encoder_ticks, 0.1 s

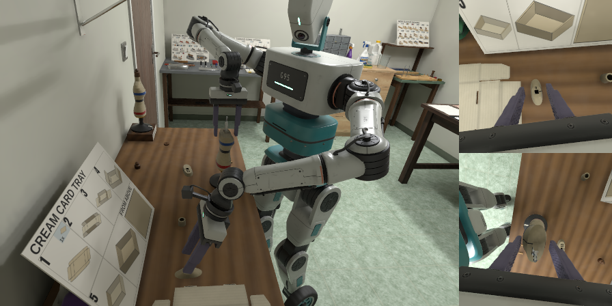R joints 117 28 -105 123 -71 76 20, 326 -78 225, 0 0 -100, 93 -36 0, 65. L joints 81 45 -100 78 -101 50 19, 622 264 56, 37 -13 -92, -34 -94 0, 50. Torso joints 401. Base. Camera 821 744 667, -47 -74 -48, -86 50 7
3374,2370,856,3447,1244,2917,2277,65,2970,2556,907,2940,901,2622,2262,50,401,0,0,2048

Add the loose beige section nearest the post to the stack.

3406,2391,886,3444,1290,2952,2270,65,2970,2556,907,2941,901,2622,2263,50,401,0,0,2048
